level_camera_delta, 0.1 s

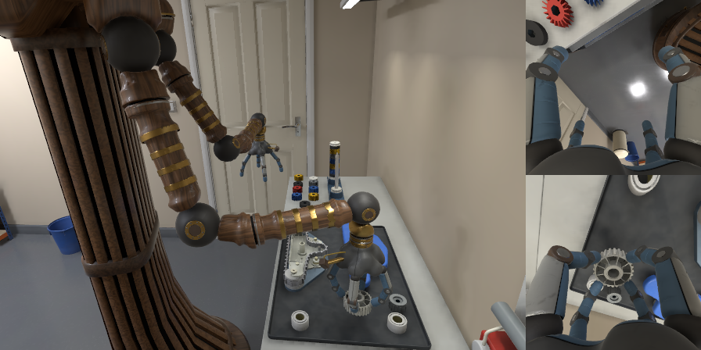R 229 674 725, 0 100 0, 45 0 89, 70, tips 0 -44 178, 45 0 178, 0 45 178, -45 0 178. L -46 631 1651, 0 100 0, 17 0 -99, 195, tips 0 110 179, 110 0 179, 0 -110 179, -110 0 179. Base. Camera 775, -2 37 93, 100 6 0

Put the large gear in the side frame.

R488479532500506500486t500515495i479500492m500478492r521500492 L500500500500500500500 B500500500
